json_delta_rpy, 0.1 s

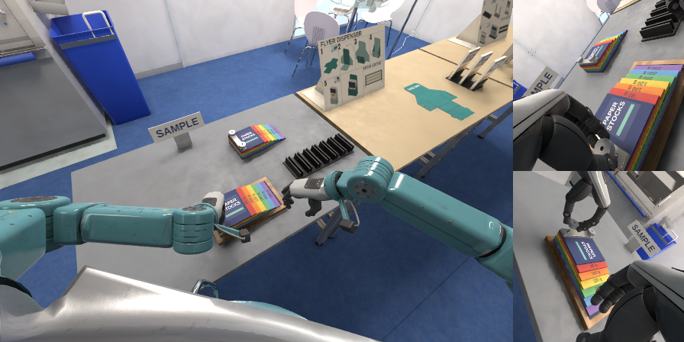R 394 -40 118, 0 0 -100, 32 95 0, 39, tips 15 20 124, 21 74 126, 4 74 125. L 324 166 98, 0 0 -100, -96 -29 0, 18, tips 15 -29 124, 21 -62 125, 4 -63 125. Base. Camera 104 16 637, 60 13 -79, 21 -98 0

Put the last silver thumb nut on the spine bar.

{"left": {"position": {"x": -0.4, "y": -0.1, "z": -2.2}, "grip": 0.03}}
